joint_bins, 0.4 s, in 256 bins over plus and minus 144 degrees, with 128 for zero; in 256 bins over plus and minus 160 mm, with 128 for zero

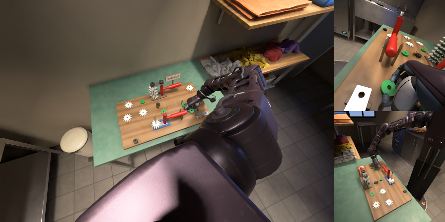R joints 32 68 -87 57 155 -57 -105, 281 -397 28, -29 19 -94, 55 83 0, 15, tips 14 19 91, 14 58 92, 5 37 57, -8 33 51, -18 33 46. Torso joints 808. Base. Head -39 62. Camera 101 -45 711, 37 -30 -88, -64 -77 0

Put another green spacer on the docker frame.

129 136 134 144 118 129 139 39 128 127 128 128 129 129 128 128 128 127 129 128 128 129 127 128 128 128 128 128 128
